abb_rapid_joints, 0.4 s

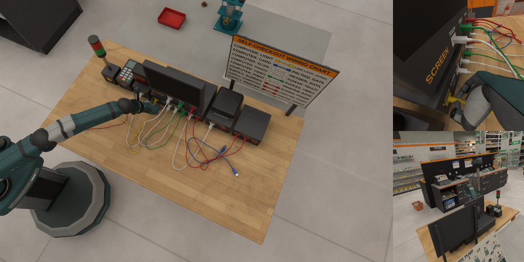R joints -57 72 33 39 80, 486 716 883, -28 65 -70, 92 -4 -40, 0, tips 17 35 107, 18 55 110, 7 45 63. Torso joints 570. Base. Camera 955 264 2088, -15 31 -94, 90 43 0
MoveAbsJ [-56.8,72.2,32.6,38.6,80.0], vmax, fine, tool0;
g_MoveTo 0.1;
Set_thumb [16.5,35.2,106.7];
Set_index [18.3,55.1,110.4];
Set_middle [6.6,45.4,62.7];
Set_torso [569.6];
Set_base [0.0,0.0,0.0];

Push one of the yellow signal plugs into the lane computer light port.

MoveAbsJ [-57.4,77.1,23.3,43.1,79.9], vmax, fine, tool0;
g_MoveTo 0.0;
Set_thumb [21.8,61.9,85.8];
Set_index [26.6,25.2,82.4];
Set_middle [6.5,45.1,61.9];
